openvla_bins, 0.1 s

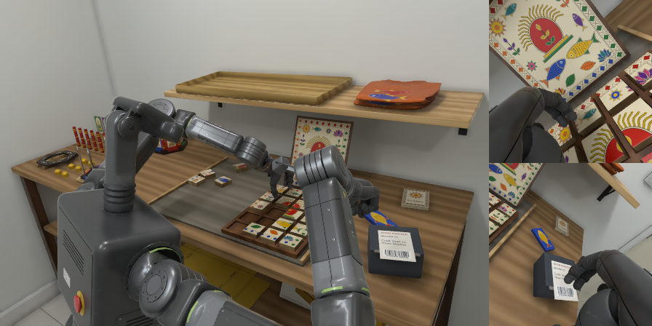R 218 120 779, 20 84 51, 63 -51 58, 54, tips 15 12 124, 24 81 126, 6 82 125, -10 40 66, -22 39 59. L 123 85 1233, 15 85 51, -60 49 -64, 54, tips 15 -12 124, 24 -81 125, 6 -81 125, -10 -41 60, -22 -40 54. Base. Camera 1450, -9 -91 -40

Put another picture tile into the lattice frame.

128 128 128 128 128 128 143 128 128 128 128 128 128 128 128 128 128 128 128 128 128 128 120 122 146 127 135 132 145 128 128 128 128 128 128 128 128 128 128 128 130 129 129 130 128 128 128
